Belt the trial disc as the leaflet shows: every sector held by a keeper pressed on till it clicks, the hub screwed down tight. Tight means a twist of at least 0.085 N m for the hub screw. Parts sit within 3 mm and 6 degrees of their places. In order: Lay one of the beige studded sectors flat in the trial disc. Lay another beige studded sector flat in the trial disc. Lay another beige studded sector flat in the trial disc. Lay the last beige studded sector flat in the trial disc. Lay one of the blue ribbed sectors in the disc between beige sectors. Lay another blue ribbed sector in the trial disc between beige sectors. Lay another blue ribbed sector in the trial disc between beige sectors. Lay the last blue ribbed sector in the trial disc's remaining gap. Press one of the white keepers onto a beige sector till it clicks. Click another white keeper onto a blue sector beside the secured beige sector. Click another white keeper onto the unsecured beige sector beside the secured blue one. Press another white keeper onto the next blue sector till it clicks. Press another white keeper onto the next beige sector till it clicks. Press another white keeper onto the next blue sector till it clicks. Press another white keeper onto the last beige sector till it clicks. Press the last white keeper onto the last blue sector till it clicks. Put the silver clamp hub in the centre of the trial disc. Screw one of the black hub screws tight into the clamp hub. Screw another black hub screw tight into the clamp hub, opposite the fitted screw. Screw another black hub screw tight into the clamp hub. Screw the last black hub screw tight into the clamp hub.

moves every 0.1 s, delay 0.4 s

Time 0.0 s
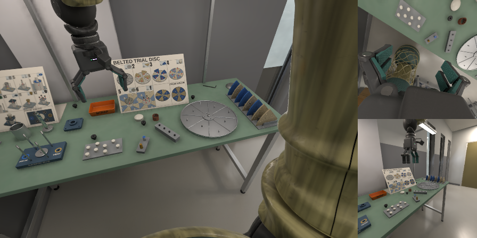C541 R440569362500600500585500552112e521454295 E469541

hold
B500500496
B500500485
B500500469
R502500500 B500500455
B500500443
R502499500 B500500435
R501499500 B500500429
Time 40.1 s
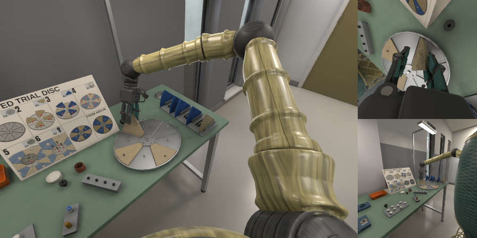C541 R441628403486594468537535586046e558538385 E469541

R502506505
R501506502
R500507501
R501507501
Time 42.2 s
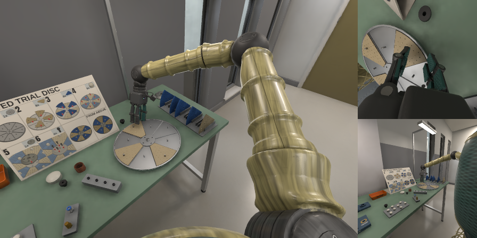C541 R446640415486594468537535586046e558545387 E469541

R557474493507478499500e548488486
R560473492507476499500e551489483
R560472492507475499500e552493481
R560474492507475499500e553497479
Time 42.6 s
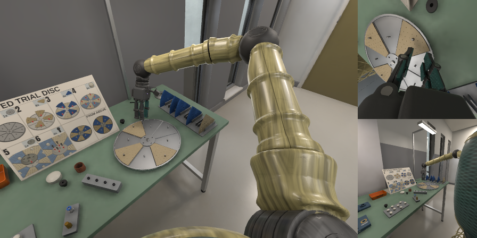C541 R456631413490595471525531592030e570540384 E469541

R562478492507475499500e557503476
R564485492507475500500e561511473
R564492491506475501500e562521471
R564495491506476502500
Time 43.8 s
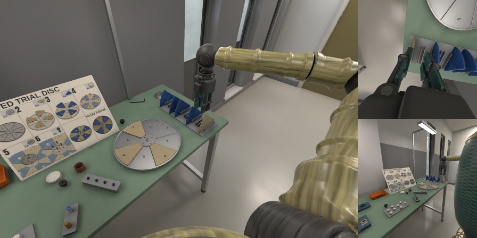C541 R531613405499600499433500575030e639559350 E469541

hold
R500506499
R500513499
R500521500
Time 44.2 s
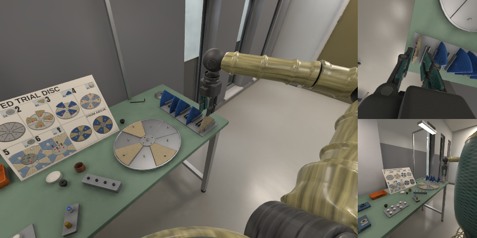C541 R533616405499600500431499572030e640560349 E469541

R500525500501500500500
R500522499
R500515499
R500507499
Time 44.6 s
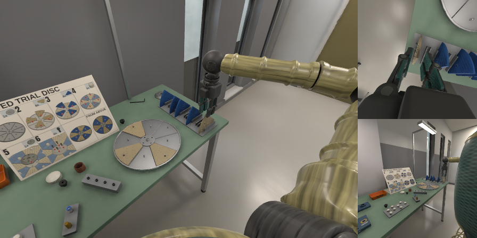C541 R533620404499600500431500572030e640561350 E469541

R499502499
hold
hold
R499499500500500500470
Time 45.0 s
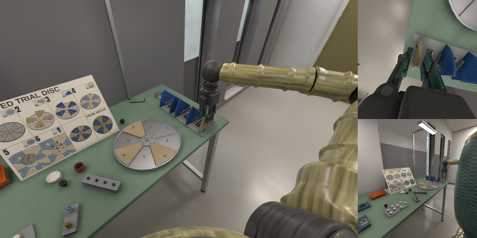C541 R533629405500600501431499572030e640562350 E469541

hold
hold
R500499499
R500498499
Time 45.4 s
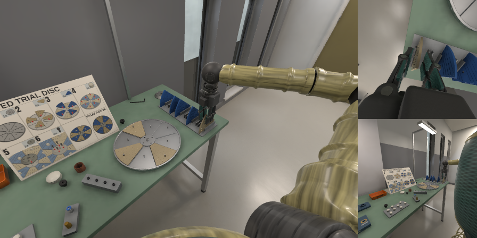C541 R533629404499600501431499572027e640562350 E469541

R500491500
R499481500
R499469499500502500500
R499461499499505499500e498494501
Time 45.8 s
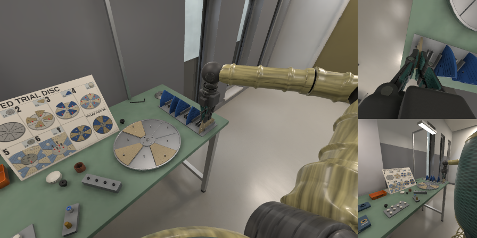C541 R533629404499600501431499572005e640562350 E469541

R499458500498515498500
R498461500497525498500
R496461500496534498500
R493464499495538498500
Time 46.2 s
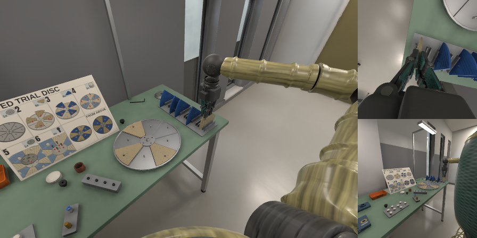C541 R533617404499600501433499575005e640561349 E469541

R483473499494540499500
R471485499494541500500
R463494500495541501500e480481514
R460498499496540502500e480485514
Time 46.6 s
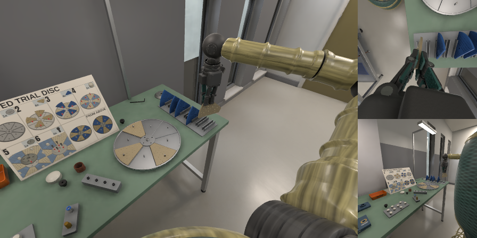C541 R531599404500600494481506598005e637554351 E469541

R460500499496539503500
R460500499496539504500
R459500499495540504500
R459500500495540503500e482487509
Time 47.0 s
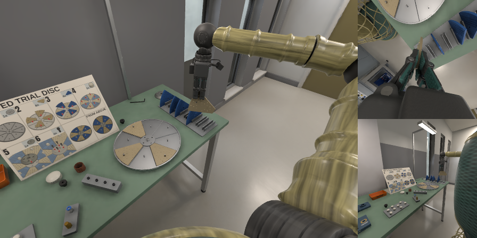C541 R518597404494599488533513594005e628545357 E469541

R461505500496540504500e484490508
R465512500498540504500e489493505
R473522500499541505500e496497502
R478530500500540506500e498501502
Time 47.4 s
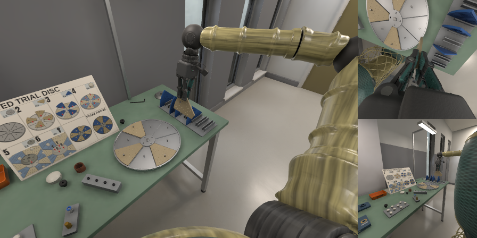C541 R498597404481598488582522553005e620538361 E469541

R481534500501539506500e498500502
R482534500501536506500e493498504
R486533499501528504500e492498505
R491532499501518503500
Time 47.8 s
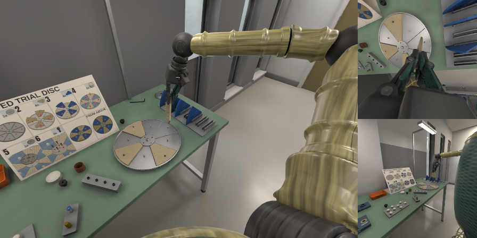C541 R488605404472596499596528504005e616536363 E469541

R496527499501509502500
R499520499500504501500
R501511499
R500504499
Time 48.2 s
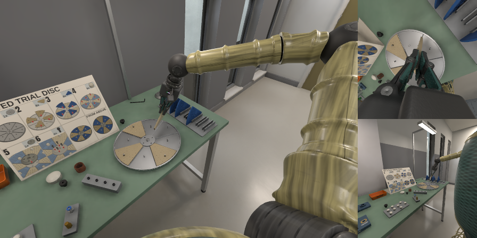C541 R482620405469594512588534465005e612535366 E469541

hold
hold
R499502500
R498506501501499501500
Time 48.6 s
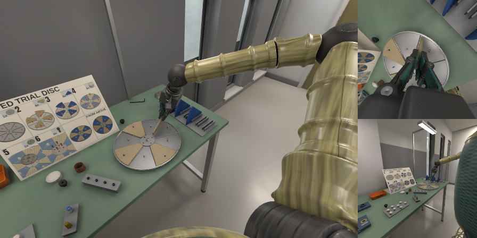C541 R482625404468594513586534462005e611535367 E469541

R498507501
R499506501
R500503500
hold
R500500499
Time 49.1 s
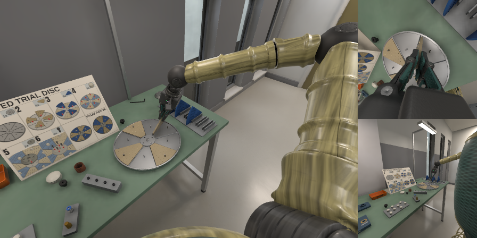C541 R481627405468594514586535463005e610536367 E469541

hold
hold
hold
R499500500500500500540
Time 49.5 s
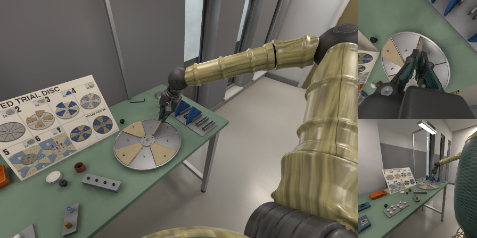C541 R481628405468594514586535463005e610536367 E469541

hold
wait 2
R500499499
hold
R502499498
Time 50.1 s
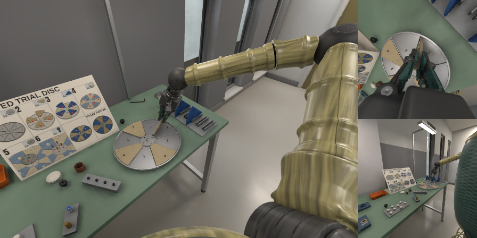C541 R481628405468594514586535463032e610536367 E469541

R505497497
R508496495e512506495
R510497495
R509500496500501500500
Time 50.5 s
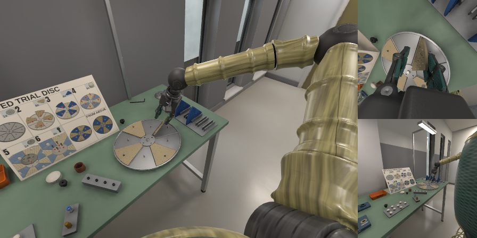C541 R481628405468594514586535463046e610536367 E469541

R507503496
R505506497
R502507498
R501507499
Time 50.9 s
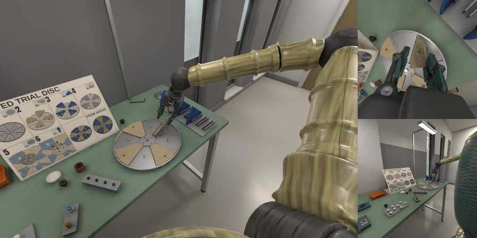C541 R485628403467593514586536463046e615539365 E469541

R501506499
R503507498
R506509497
R507512496
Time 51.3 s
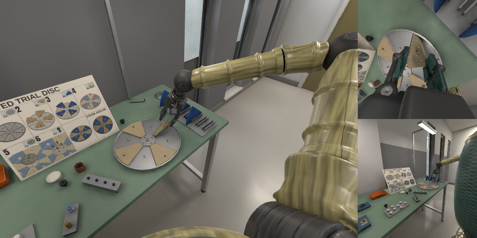C541 R487630402467593514586536463046e616540365 E469541

R508514496
R507513496
R506511496
R505508496e507508498
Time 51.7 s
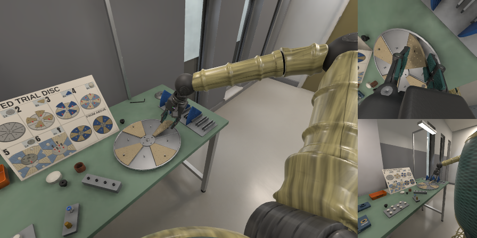C541 R489634401467593514586536462046e618542364 E469541

R506505496
R506502497
hold
hold
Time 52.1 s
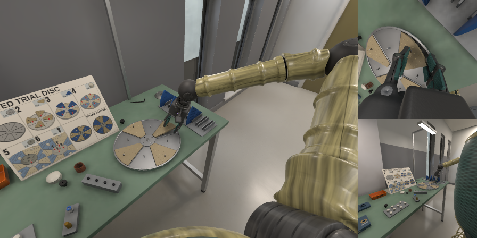C541 R492639400467593514586536463046e620545363 E469541

hold
R500493500500500500484
R500484500
R500472502499502498500
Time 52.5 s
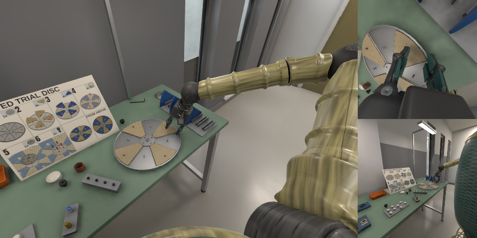C541 R494640399467593514586536463046e622546362 E469541

R501462506497506495500
R502454512496509492500e488475500
R503452519495512490500e481472503
R506464533494513490500
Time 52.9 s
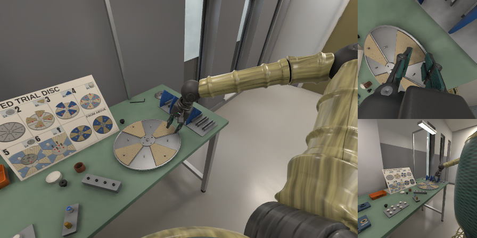C541 R494636399468594514586535462030e623544361 E469541

R509478547493513490500
R512490555493513490500
R512495555494512491500e465488516
R510498548495510492500e469494515
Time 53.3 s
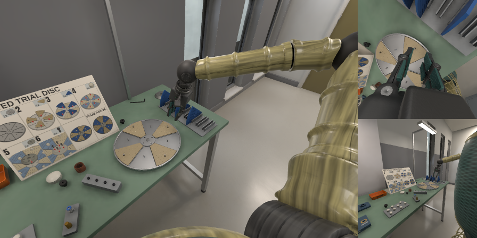C541 R496616408482598511581521446030e616534362 E469541

R508501539496508494500e473496513
R505506524498506496500e482499509
R502510510e491502506
R500507502501501499500e496502503
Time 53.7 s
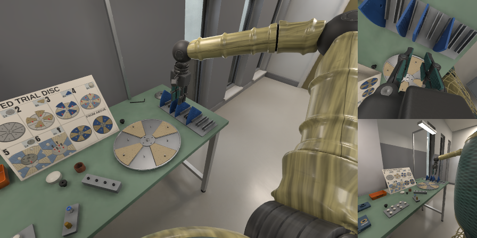C541 R501613430496600503573505432030e603528368 E469541

R500502500
hold
hold
R499506499
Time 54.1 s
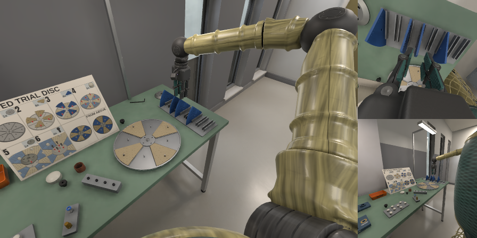C541 R502616437499600500569501428030e598528370 E469541

R498513499
R498521499500499500500
R499525499
R500522499e498509505
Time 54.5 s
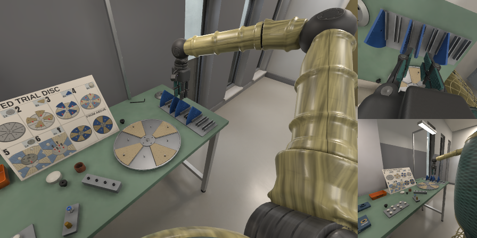C541 R502616437500600501569501427030e598529371 E469541

R500515500e499508504
R500508500e499505502
hold
hold
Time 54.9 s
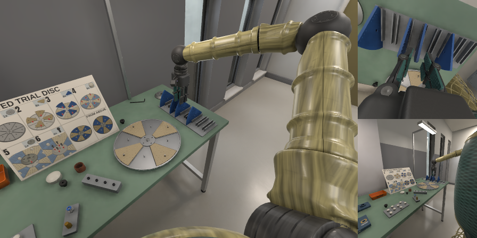C541 R502627437500600501569501428030e596531372 E469541

hold
R500499499500500500470
hold
hold
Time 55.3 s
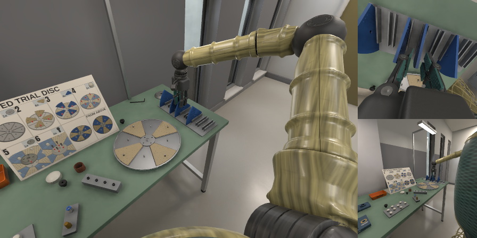C541 R502628437500600501569501428030e596532373 E469541

hold
R499498500
R499491500
R499481499
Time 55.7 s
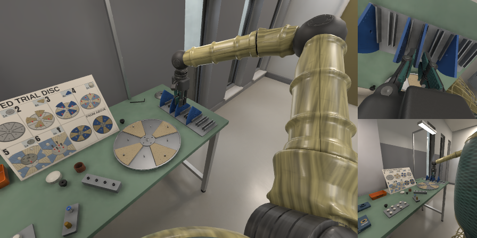C541 R502628437500600501569501428005e596532373 E469541

R499467499e504490494
R499457499e504488493
R500453500e503485492
R499454498e502485492
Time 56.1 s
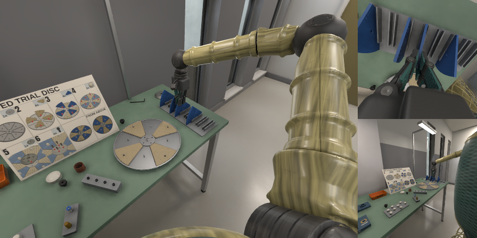C541 R502626437500600501569501428005e597530372 E469541

R495457491499497499500e499485493
R490465481498493497500e497485494
R483479465498486496500e494487496
R476493450497480495500e491488498
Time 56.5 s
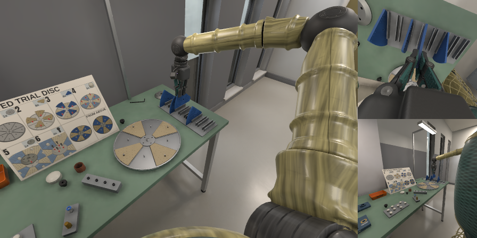C541 R502609437499600501569501428005e599525369 E469541

R473502442496477494500e486488500
R472506440496477494500e481488502
R472512441497477493500e477489504
R473517442498476493500e472490506
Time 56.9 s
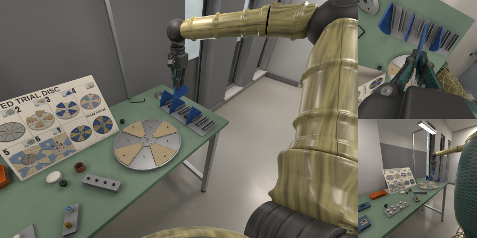C541 R495596423505600499582496443005e597519367 E469541

R474520443498476493500e468489506
R474520442499477493500e463489506
R473520442499477493500e458489506
R473520442499476493500e453490506
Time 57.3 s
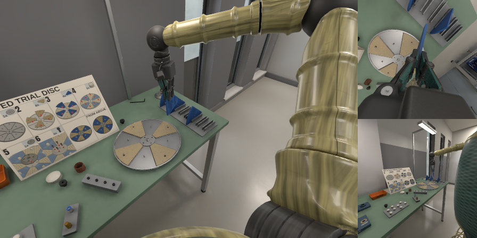C541 R485600401514599499594486470005e587514368 E469541

R473520443499477493500e448490505
R475519447499478494500e447492504
R480523458499483495500e453498505
R486525471499488497500e463505505
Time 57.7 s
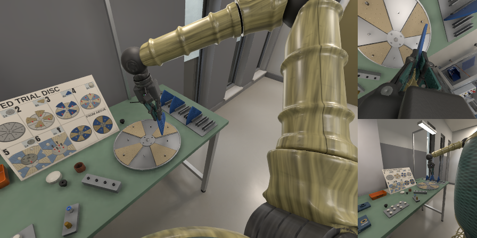C541 R473610374526596506596474508005e569509370 E469541

R493525484499493498500e476508506
R498520494
R500511498
hold
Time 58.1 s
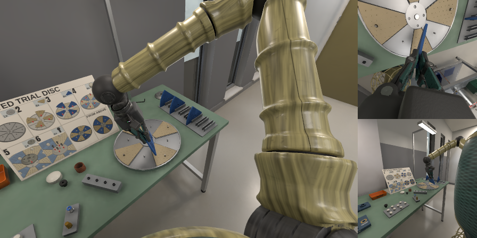C541 R465618357531594513589467531005e549508372 E469541

hold
hold
R500503500
R500507501499500501500
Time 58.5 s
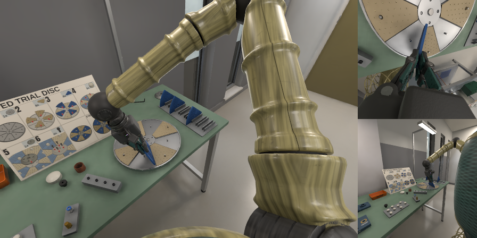C541 R464625354531594513587466535005e545509373 E469541

R500508501
R500507500
R500504499
hold
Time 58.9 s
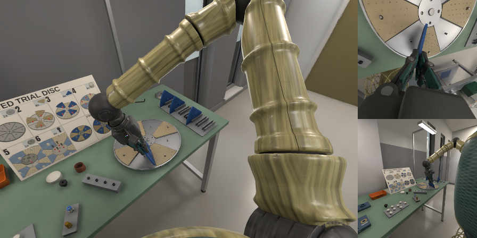C541 R464627354531594512588467535005e546510374 E469541

R500500500
hold
R500500500500500500540
hold
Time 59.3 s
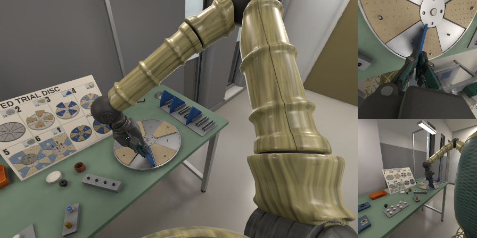C541 R464628354531594513588467535005e545511374 E469541

hold
R500500500
hold
R496498498
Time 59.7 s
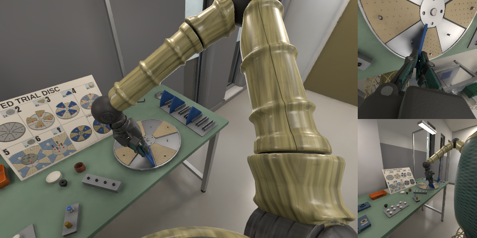C541 R464628354530594512588467535027e545511374 E469541

R492497496e493500500
R489497495e491501501
R489499496
R491502497
